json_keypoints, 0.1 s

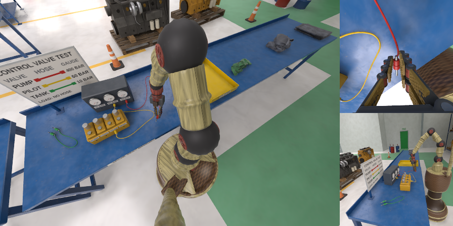R 367 -112 75, -10 17 -98, -88 -47 1, 15. Base. Camera 20 140 823, 33 -37 -87, -74 -67 0
{"arm": {"points": [379.8, -132.9, 192.7, 382.8, -103.8, 75.0, 352.0, -120.4, 75.3]}, "base": [0.0, 0.0, 0.000]}

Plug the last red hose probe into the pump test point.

{"arm": {"points": [380.2, -132.6, 196.2, 376.7, -106.9, 78.6, 359.0, -116.3, 78.8]}, "base": [0.2, -0.1, 0.000]}
